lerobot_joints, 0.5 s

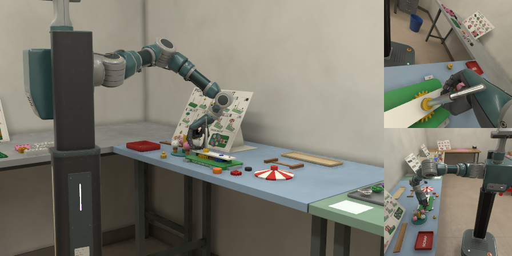R joints 111 50 112 88 71 90 -2, 157 -565 56, 1 -1 -100, 61 79 0, 20, tips 15 29 124, 24 64 125, 6 64 125, -10 40 62, -21 39 57. Torso joints 655. Base. Camera -1556 307 424, 89 -44 -15, -44 -90 0
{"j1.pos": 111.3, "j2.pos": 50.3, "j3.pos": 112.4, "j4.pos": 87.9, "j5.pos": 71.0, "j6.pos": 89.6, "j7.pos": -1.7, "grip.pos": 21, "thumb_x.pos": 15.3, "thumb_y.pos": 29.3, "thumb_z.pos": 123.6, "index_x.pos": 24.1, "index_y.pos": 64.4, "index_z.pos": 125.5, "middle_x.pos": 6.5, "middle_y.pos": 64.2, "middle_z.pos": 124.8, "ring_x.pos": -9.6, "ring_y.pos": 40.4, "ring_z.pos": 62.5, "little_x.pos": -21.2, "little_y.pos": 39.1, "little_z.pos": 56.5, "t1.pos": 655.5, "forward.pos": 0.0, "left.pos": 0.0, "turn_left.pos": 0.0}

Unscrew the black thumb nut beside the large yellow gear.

{"j1.pos": 104.0, "j2.pos": 39.0, "j3.pos": 117.3, "j4.pos": 83.3, "j5.pos": 45.1, "j6.pos": 82.4, "j7.pos": -39.9, "grip.pos": 5, "thumb_x.pos": 16.3, "thumb_y.pos": 44.3, "thumb_z.pos": 119.6, "index_x.pos": 22.5, "index_y.pos": 53.3, "index_z.pos": 122.7, "middle_x.pos": 5.6, "middle_y.pos": 56.1, "middle_z.pos": 121.9, "ring_x.pos": -9.5, "ring_y.pos": 41.4, "ring_z.pos": 57.1, "little_x.pos": -20.7, "little_y.pos": 40.1, "little_z.pos": 52.5, "t1.pos": 655.5, "forward.pos": 0.0, "left.pos": 0.0, "turn_left.pos": 0.0}
